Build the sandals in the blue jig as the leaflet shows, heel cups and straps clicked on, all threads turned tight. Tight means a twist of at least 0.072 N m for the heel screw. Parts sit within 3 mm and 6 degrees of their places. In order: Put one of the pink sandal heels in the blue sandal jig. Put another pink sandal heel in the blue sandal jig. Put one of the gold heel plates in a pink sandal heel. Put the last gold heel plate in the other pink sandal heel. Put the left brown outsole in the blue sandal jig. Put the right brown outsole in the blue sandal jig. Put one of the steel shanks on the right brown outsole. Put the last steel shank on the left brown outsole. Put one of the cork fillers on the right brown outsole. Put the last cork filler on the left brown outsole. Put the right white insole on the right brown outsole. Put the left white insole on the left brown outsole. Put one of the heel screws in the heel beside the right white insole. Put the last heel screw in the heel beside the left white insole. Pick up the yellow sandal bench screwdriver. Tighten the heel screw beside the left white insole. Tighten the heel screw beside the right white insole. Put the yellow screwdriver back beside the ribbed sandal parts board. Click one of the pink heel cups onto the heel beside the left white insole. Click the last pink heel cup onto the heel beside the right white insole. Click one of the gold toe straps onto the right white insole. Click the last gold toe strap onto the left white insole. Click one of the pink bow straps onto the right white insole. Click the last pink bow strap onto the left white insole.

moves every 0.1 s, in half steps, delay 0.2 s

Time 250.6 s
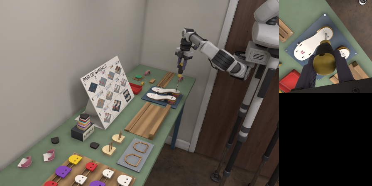C528 R589639605499600501568501427031e617590520

R501498498500462500500
R500500500500456500500e500502500
R500500500500428500500e500500500
R501500498500400500500e498506499
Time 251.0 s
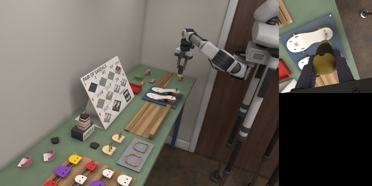C528 R589639605499600501587501451031e618589520

R502498499501386498500e498504499
R502500499501384498500e500502500
R501500498500382500500e500502500
R502500499500382500500e502500499
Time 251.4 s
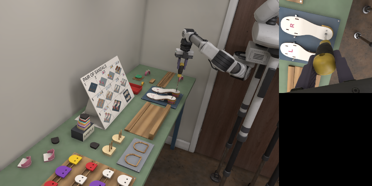C528 R589639605499600501599501514031e618591520

R502498501500382500500e500500500
R502500501501382498500e498502501
R502500501501382498500e502496501
R502500501500380500500e500500500
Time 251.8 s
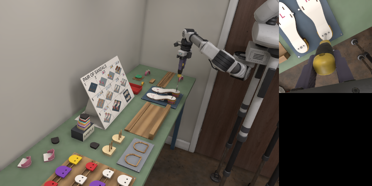C528 R589639605499600501554500584031e618590519

R502500501500380500500e501496502
R501500502500382500500e498502501
R499500502500382500500e498502501
R499498502500390500500e493510502
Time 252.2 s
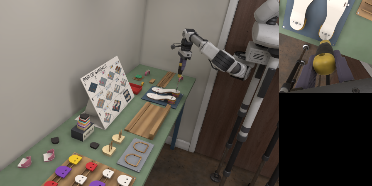C528 R589639605499600501470499595031e618590520

R500498500500430500500
R502500501500474500500
hold
hold
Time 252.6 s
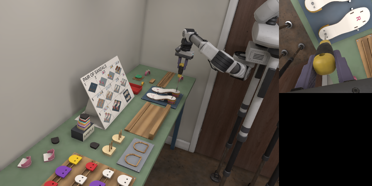C528 R589639605499600501414499552031e617591520

R500508500500512500500
R500514500500528500500
R500512500500564500500
R500504500501598498500
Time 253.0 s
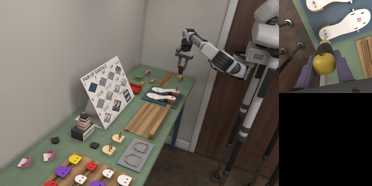C528 R590639605499600501415499553031e617591520

R498502499501614498500e484540499
R498504499501616498500e494518498
R501504498500618500500e503500497
R500504500500618500500e499506498
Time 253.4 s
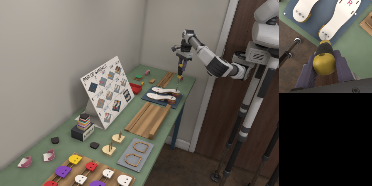C528 R589640605499600500461499592031e613599520

R498504499501618498500e501502498
R498504499501618498500e498506499
R498502499501618498500e502496499
R498504501500614500500e496508501
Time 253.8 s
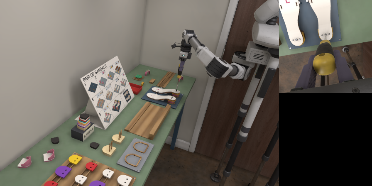C528 R589640605499600500544500590031e613600520

R499504502500586500500e494514500
R500504500500558500500e502498499
R500504500502542501500e509486497
R500504500502538499500
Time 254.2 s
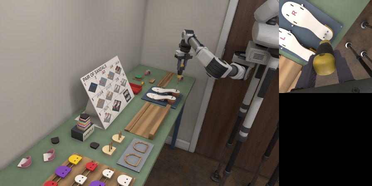C528 R589640605499600500594501534031e612601520

R499504502500540500500
R499504502500544500500e495510503
R499504502500570500500e502496499
R498504501502600499500e502500499
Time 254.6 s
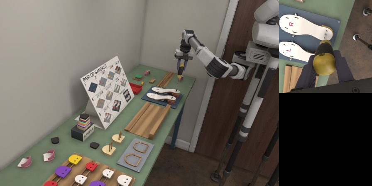C528 R589640605499600500600501500031e612601520

R498504501501614498500e500500500
R499504502500612500500e500498500
R501502502502586501500e505492497
R500502500502558501500e506496495
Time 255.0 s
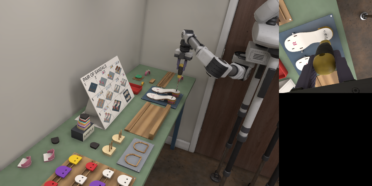C528 R588641605499600500582501443031e613600520

R500504500502542501500
R499504502500538500500
R499504502500540500500e493514502
R499502502501544498500e502494499
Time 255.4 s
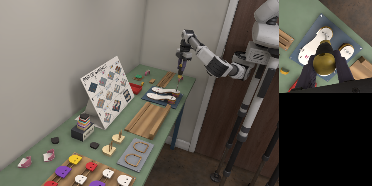C528 R589641605499600501545501411031e613600520

R500504500502570499500e502500499
R502504501502594501500e507492496
R501502502502582501500e505492497
R501502502500556500500
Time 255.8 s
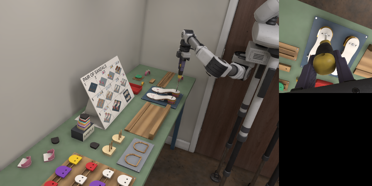C528 R588641605499600500509500400031e612600520

R500504500500542500500
R500504500502540499500e496518499
R500502500502540499500e503502497
R502502501502536501500e512482495
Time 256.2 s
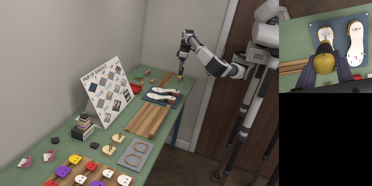C528 R589641606499600500462499407031e612601521

R502494501500516500500
R499488502500494500500
R498490501502474499500e508482500
R498496499500464500500
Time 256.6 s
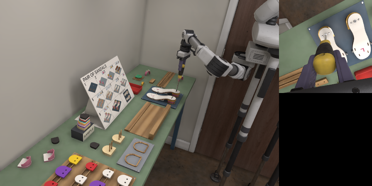C528 R589640606499600500442499418031e613598520

R501498498500462500500
R500498500500462500500
R498500499500460500500e500498500
R498500499500454500500
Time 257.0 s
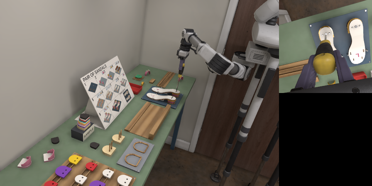C528 R589639606499600501462500408031e615595520

R498500499500430500500e515472500
R499498498500400500500e515472500
R501498498500386500500e509486498
R501500498500382500500e501502498
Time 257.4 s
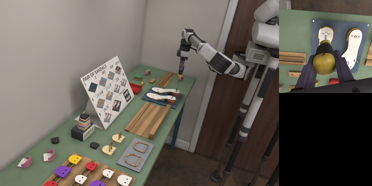C528 R588639606499600501499501400031e616592520

R499500498500382500500e500504500
R501498498500382500500e502498501
R501498498501382498500e500500500
R501500498501382498500e504492499
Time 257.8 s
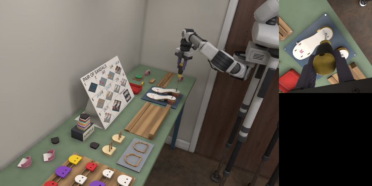C528 R588639605499600501575501434031e617591520

R501502498500382500500e502498501
R502500499498382499500e498506499
R502498501500382500500e500500500
R502498501500382500500e498502501
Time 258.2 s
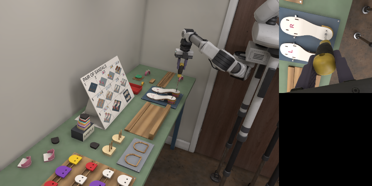C528 R589639605499600501599501514031e618590520

R502500499501382498500e504494499
R502500501501382498500e502498499
R502500501500380500500e496508501
R502500501500382500500e500500500
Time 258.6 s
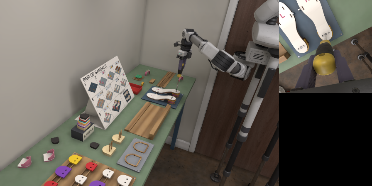C528 R589639605499600501554500584031e618590520

R502500501500382500500e500500500
R501500502500382500500e499498502
R499500502500382500500e495504503
R499500502501390498500e499498502
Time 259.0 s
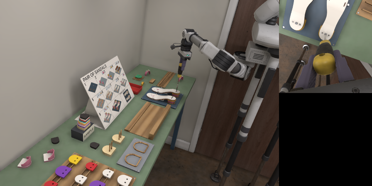C528 R589639605499600501470499596031e618590520

R499498502501430498500
R500498500500472500500
hold
hold
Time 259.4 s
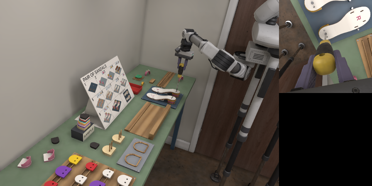C528 R589639605500600501414499551031e618589520

R502508501500512500500
R502516501499530502500
R501512498499566502500
R501504498500598500500
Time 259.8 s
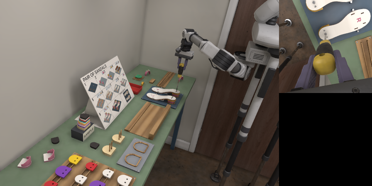C528 R590640605499600501416499555031e617591520

R501504498501614498500e477554501
R498504499501618498500e489526501
R498504499500618500500e496512501
R498504499500618500500e502498499
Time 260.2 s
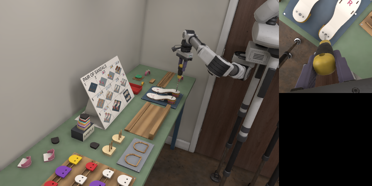C528 R589641605498600501462499592031e614599519

R498504499500618500500e498508499
R498504499500618500500e500502500
R498504499500618500500e498504501
R500500500500480500500e500500500
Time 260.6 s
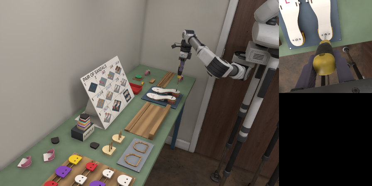C528 R589641605499600501545500589031e613600519

hold
hold
hold
hold
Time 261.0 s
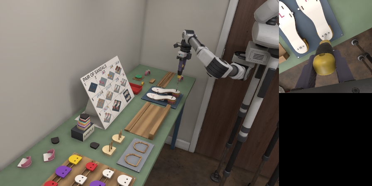C528 R589641605499600501558500581031e613600519

R500502500500516500500
R500504500500532500500e502498499
R498504499500540500500e506486500
R498504499500538500500
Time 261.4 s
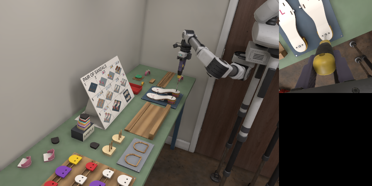C528 R589641605499600501559500581031e613601519

R500504500500526500500
hold
hold
R500502500500492500500e504490501
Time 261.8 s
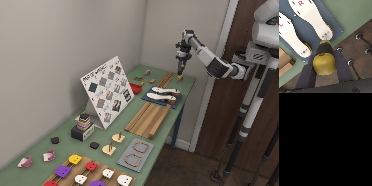C528 R589641604499600501577500564031e614600519

R499498502500486500500
R499482502
R499468502500504500500
R494468513500518500500
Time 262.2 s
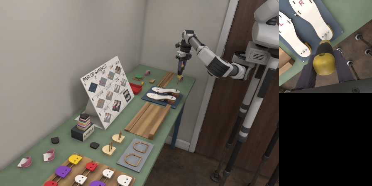C528 R589640605499600501573500568031e614598520

R485480529500530500500
R474490553498532499500e458496550
R464496573500530500500e450490569
R460498584499532502500
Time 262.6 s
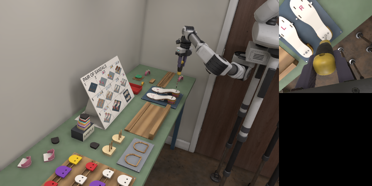C528 R587635608499600501581501559031e611598523

R458500584499536502500
R458500584499536502500
R458500585502536501500e460504584
R460500586502536501500e467502584
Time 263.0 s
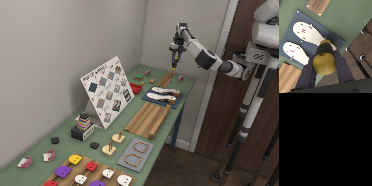C528 R579634624499600500593501537031e600597539

R458500584499538502500e470506587
R458500584499538502500e476504589
R458502584499536502500e482504589
R458500584499536502500e486506590
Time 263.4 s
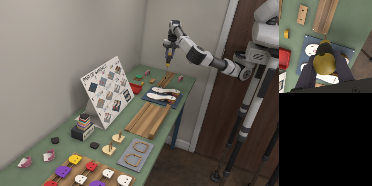C528 R570634642499600500599501511031e592598557

R458500584502538501500e489508593
R458504585502536501500e497502595
R461512582500534500500
R468524566499528502500
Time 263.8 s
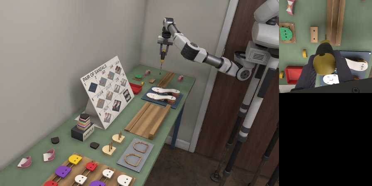C528 R562634660499600500599501484031e589599577

R478540546501522502500
R487552521501512502500
R496554507
R498544499
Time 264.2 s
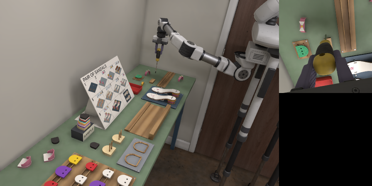C528 R555639674499600500593501463031e589602593

R500528500
R501514498
R500506500
R500502500
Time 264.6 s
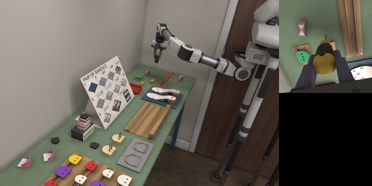C528 R554648675498600501592502462031e588607593

hold
hold
R500500500500500500507
R500502500
R500506500e500496500
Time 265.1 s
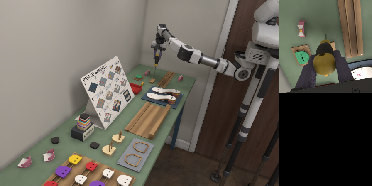C528 R554649675498600501592502462031e588608593

R500510500
R501510498501500498500
R501510498
R500500500500500500500
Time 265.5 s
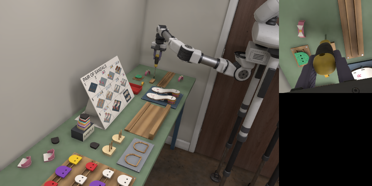C528 R554651675498600501592502462031e588608592

hold
hold
hold
hold
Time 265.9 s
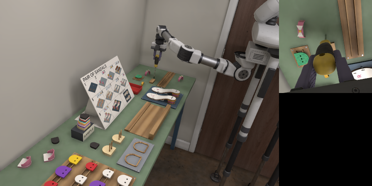C528 R554651675498600501592502462031e588608592

hold
R504502507498500499500
R509506517
R520510539
R525514556
R527522564
R527528564e513510556
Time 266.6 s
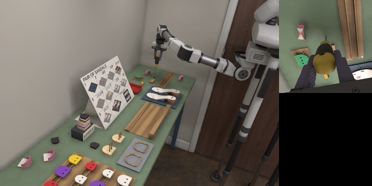C528 R556651678498600499592501462032e588608596

R527534562e514512552
R526540560e514518550
R523546557e516520553
R521548554
